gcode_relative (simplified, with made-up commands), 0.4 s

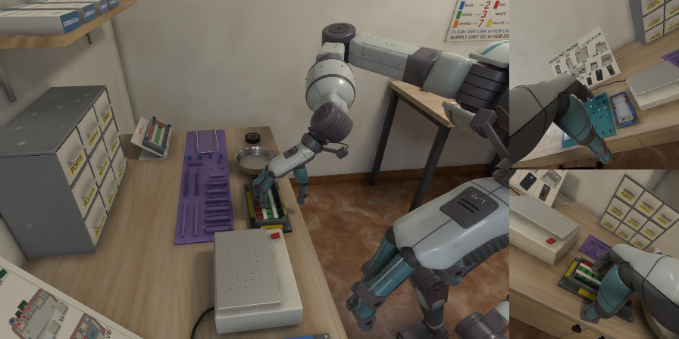R 635 -270 52, 7 6 -100, 98 -19 5, 89, tips 21 3 153, 33 113 154, 9 113 152. L 663 190 272, 0 0 -100, -100 0 0, 119, tips 22 14 152, 30 -130 154, 6 -130 154. Base. Camera 925 360 621, -26 -79 -56, -95 31 0

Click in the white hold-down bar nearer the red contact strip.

T1 G91 G1 X1.6 Y-0.4 Z10.7 A0.0 B0.0 C0.0 S87.7
T1 M100 (middle) -0.2 -1.4 0.0
